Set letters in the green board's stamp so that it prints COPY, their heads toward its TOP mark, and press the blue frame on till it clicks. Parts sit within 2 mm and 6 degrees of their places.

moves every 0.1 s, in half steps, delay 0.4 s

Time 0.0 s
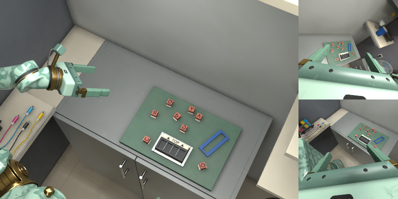C564 R480772299482565574594490531110e534790237 L453758389582554519542466416110e341753381

hold
B501498501
B504494505
B509489510
B514483515
L504500499 B518477520
R502500500 B522472524
B525469527
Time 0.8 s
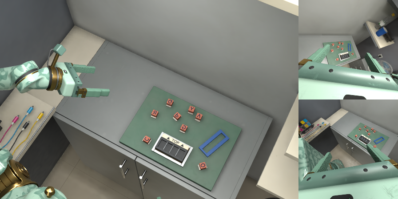C564 R481772300482565574594490532110e535790237 L454758388582553520543466417110e341753380

B527466530
B529464532
B530463532
B530464532
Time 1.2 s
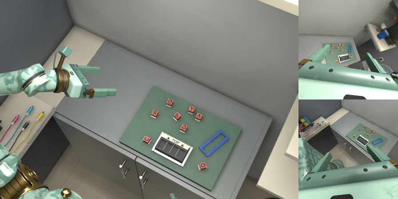C564 R491772301477565573592490538110e547790242 L459758388581553525548466419110e346753374

B529465531
B526467529
B524470526
B521474523
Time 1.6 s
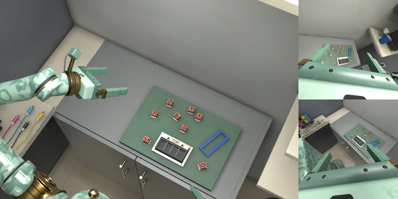C564 R506772305471565570588490546110e566790251 L466758389578554532555466424110e354753365

B517479519
B512484514
B508490508
hold
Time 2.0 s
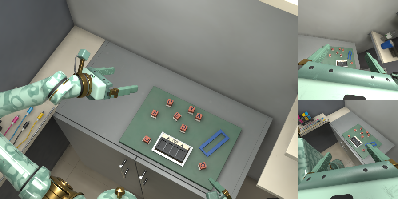C564 R519772309465565568584490553110e584790261 L472758389575554539561466429110e363753356

hold
hold
hold
hold
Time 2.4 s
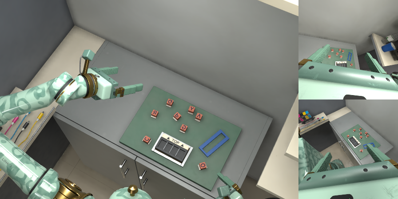C564 R525772312463565566582490556110e593790266 L475758390574554541564466431110e368753352

hold
hold
hold
hold
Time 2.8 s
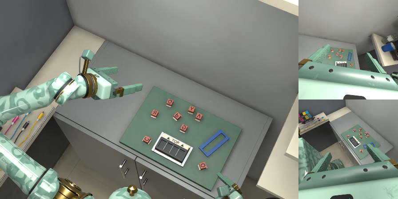C564 R524772312463565566582490556110e593790266 L474758390574554541564466431110e368753352

L497502503498498499500
L490508509495496497500
L484516517493496496500
L479524524490494494500e489532505
L476534529486492493500e487538505
